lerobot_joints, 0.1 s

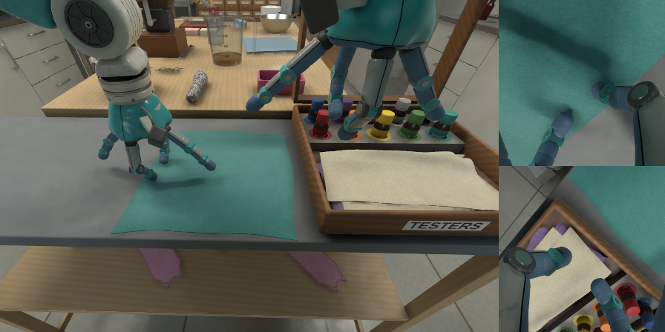R joints 85 30 -78 101 88 -83 77, 391 -32 1004, -1 2 -100, 98 18 0, 28, tips 0 -21 123, 96 0 108, 0 20 123, -95 0 110. L joints 74 55 -98 108 -102 61 -105, 404 236 873, 0 0 -100, -100 -7 0, 27, tips 0 20 123, 96 0 108, 0 -20 123, -96 0 108. Torso joints 524. Base. Head 13 41. Camera 158 18 1126, 73 16 -66, 22 -98 0
{"right_j1.pos": 84.9, "right_j2.pos": 29.6, "right_j3.pos": -78.0, "right_j4.pos": 101.0, "right_j5.pos": 87.8, "right_j6.pos": -83.3, "right_j7.pos": 77.2, "right_grip.pos": 22, "right_thumb_x.pos": 0.0, "right_thumb_y.pos": -20.6, "right_thumb_z.pos": 123.1, "right_index_x.pos": 96.3, "right_index_y.pos": 0.0, "right_index_z.pos": 108.5, "right_middle_x.pos": 0.0, "right_middle_y.pos": 20.4, "right_middle_z.pos": 122.8, "right_ring_x.pos": -94.9, "right_ring_y.pos": 0.0, "right_ring_z.pos": 109.8, "left_j1.pos": 74.2, "left_j2.pos": 55.1, "left_j3.pos": -97.7, "left_j4.pos": 107.7, "left_j5.pos": -102.3, "left_j6.pos": 60.9, "left_j7.pos": -105.2, "left_grip.pos": 21, "left_thumb_x.pos": 0.0, "left_thumb_y.pos": 20.3, "left_thumb_z.pos": 123.2, "left_index_x.pos": 96.1, "left_index_y.pos": 0.0, "left_index_z.pos": 108.2, "left_middle_x.pos": 0.0, "left_middle_y.pos": -20.0, "left_middle_z.pos": 123.2, "left_ring_x.pos": -96.1, "left_ring_y.pos": 0.0, "left_ring_z.pos": 108.1, "t1.pos": 524.1, "forward.pos": 0.0, "left.pos": 0.0, "turn_left.pos": 0.0, "pan.pos": 12.7, "tilt.pos": 41.3}

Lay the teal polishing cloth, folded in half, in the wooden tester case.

{"right_j1.pos": 85.6, "right_j2.pos": 25.1, "right_j3.pos": -78.1, "right_j4.pos": 95.6, "right_j5.pos": 87.7, "right_j6.pos": -83.4, "right_j7.pos": 77.3, "right_grip.pos": 22, "right_thumb_x.pos": 0.0, "right_thumb_y.pos": -20.7, "right_thumb_z.pos": 123.1, "right_index_x.pos": 95.9, "right_index_y.pos": 0.0, "right_index_z.pos": 108.1, "right_middle_x.pos": 0.0, "right_middle_y.pos": 20.5, "right_middle_z.pos": 122.7, "right_ring_x.pos": -96.9, "right_ring_y.pos": 0.0, "right_ring_z.pos": 107.8, "left_j1.pos": 74.2, "left_j2.pos": 57.1, "left_j3.pos": -98.6, "left_j4.pos": 108.6, "left_j5.pos": -102.3, "left_j6.pos": 60.2, "left_j7.pos": -106.2, "left_grip.pos": 24, "left_thumb_x.pos": 0.0, "left_thumb_y.pos": 20.7, "left_thumb_z.pos": 123.1, "left_index_x.pos": 96.5, "left_index_y.pos": 0.0, "left_index_z.pos": 108.0, "left_middle_x.pos": 0.0, "left_middle_y.pos": -21.8, "left_middle_z.pos": 124.0, "left_ring_x.pos": -96.2, "left_ring_y.pos": 0.0, "left_ring_z.pos": 108.0, "t1.pos": 523.0, "forward.pos": 0.0, "left.pos": 0.0, "turn_left.pos": 0.0, "pan.pos": 12.5, "tilt.pos": 41.3}
